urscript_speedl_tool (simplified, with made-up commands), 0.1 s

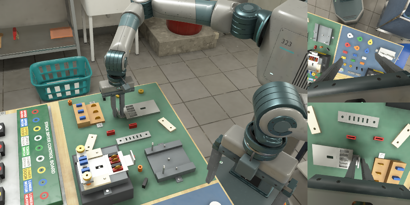R -106 827 866, 0 100 0, -93 0 -36, 20. L 214 551 328, 0 100 0, 74 0 -67, 128. Base. Camera 845, 4 66 75, 100 -5 0

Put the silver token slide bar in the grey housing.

right: speedl(in_tool([0.000, 0.000, 0.000, -0.04, 0.01, 0.04]), a=5)
right: rq_move(216)
left: speedl(in_tool([0.000, 0.000, 0.000, 0.00, 0.00, 0.00]), a=5)
left: rq_move(0)
set_base([0.000, 0.000, 0.00])
